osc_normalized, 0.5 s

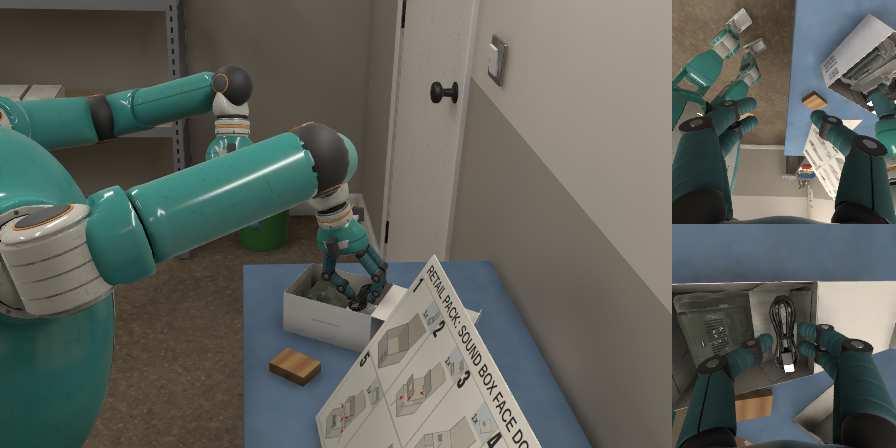R 581 -56 84, 28 -17 -95, 52 -80 29, 26, tips 0 -21 144, 12 22 146, -12 23 146. L 415 103 192, -21 -39 -90, 87 -49 0, 59, tips 0 39 145, 12 -38 146, -12 -38 147. Base. Camera -148 -1025 834, 51 73 -46, 83 -55 4

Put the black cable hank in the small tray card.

[-0.001, 0.000, -0.044, 0.000, 0.000, 0.000, 0.51, 0.000, -0.136, 0.047, 0.000, 0.116, 0.034, 0.000, 0.116, 0.030, 0.000, 0.000, 0.000, 0.000, 0.000, 0.000, 0.05, 0.000, 0.000, 0.000, 0.000, 0.000, 0.000, 0.000, 0.000, 0.000, 0.000, 0.000, 0.000]
